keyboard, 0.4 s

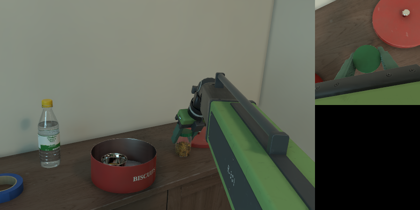R 111 427 1027, -22 83 51, 92 0 40, 55. Camera 487, 1 29 96, 100 -5 0

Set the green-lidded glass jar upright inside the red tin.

> r36 s1 x10
